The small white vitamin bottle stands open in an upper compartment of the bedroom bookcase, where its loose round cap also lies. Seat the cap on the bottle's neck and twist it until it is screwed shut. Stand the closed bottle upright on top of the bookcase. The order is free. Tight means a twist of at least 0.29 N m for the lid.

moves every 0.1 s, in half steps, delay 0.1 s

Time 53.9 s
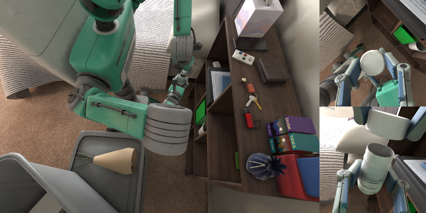C567 R532661355540517590591500459037e502577269 L531641354524593529577500436043e512560420

B517497437
B515497443
B514498450
B512498457
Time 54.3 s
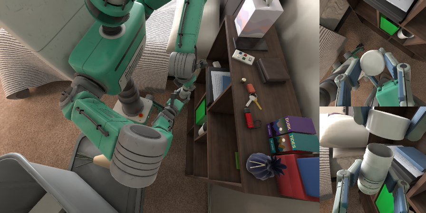C567 R533661335556517581582500443037e487577255 L532641334529593524564500423043e527560402

B509499465
B507499474
B505499482
B503500491
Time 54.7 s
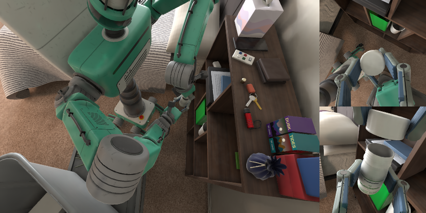C567 R532661325564517575576500435037e478577249 L531641324531593521556500417043e533559390

hold
hold
hold
hold
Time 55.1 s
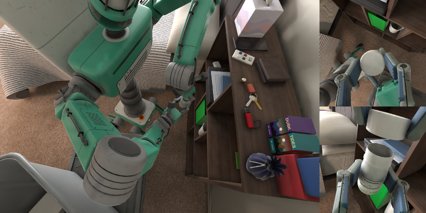C567 R533661324564517574576500435037e477577249 L532641323532593521555500417043e534559389

hold
hold
L499502502
L500506503
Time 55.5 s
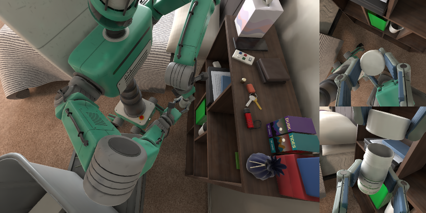C567 R533661324564517574576500435037e477577248 L532641323532593521555500417043e534559389

L500508503
L499508502
L499508502
L500508503
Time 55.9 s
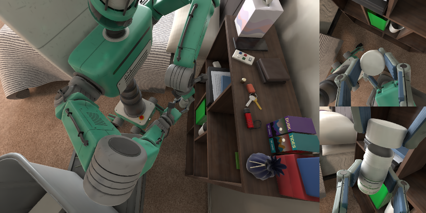C567 R533661324564517574576500435037e477577248 L532643323532593521555500417043e534560388

L500508503
L499508504
L497506503
L499506502
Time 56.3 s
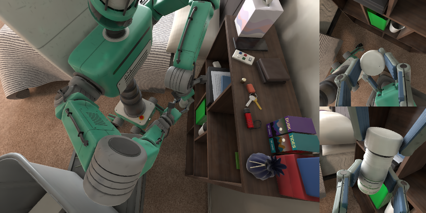C567 R533661324564517574576500435037e477577248 L532645323532593521555500417043e534561387

L500508503
L499508504
L499508504
L499506502
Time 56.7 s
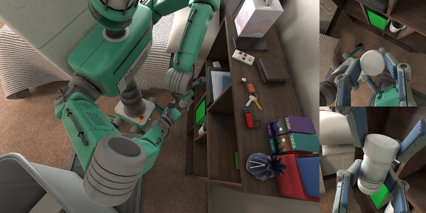C567 R533661324564517574576500435037e477577248 L532648323532593521555500417043e535561386

L499506502e508512494
L500506503
hold
L499502504
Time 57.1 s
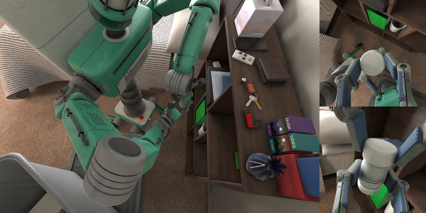C567 R533661324564518574576500435036e477577248 L532649323531593521555500417043e535563386

hold
hold
R499492504 L500498503
R499482504e498488499 L500488503e503492497
R497468503e500474497 L499474502e503476497
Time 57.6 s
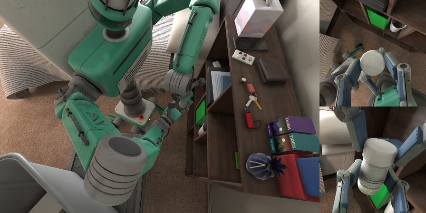C567 R533661324564518574576500435036e477577249 L532649323531593521555500417043e535563386

R497456503e500462497 L499464502e503466497
R499458504e501464498 L500464503e503466497
R499470504e501474498 L500476503e503476497
hold
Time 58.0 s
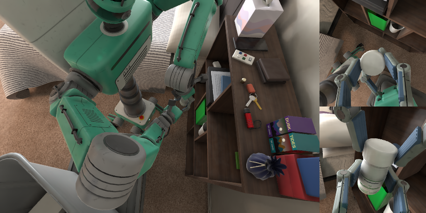C567 R533654324564518574576500435036e477570248 L532642323531593521555500417043e535555386

hold
hold
hold
L499500504498512499500
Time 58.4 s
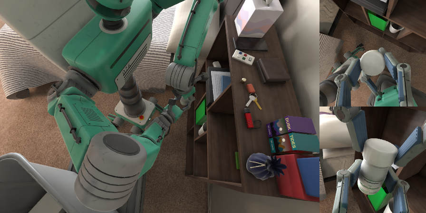C567 R533653324564518574576500435036e477569248 L532641323531593521555500417043e535554386

L499500504498526499500
L500500503498540499500e515502513
L500500503500552500500
L500502503500564500500
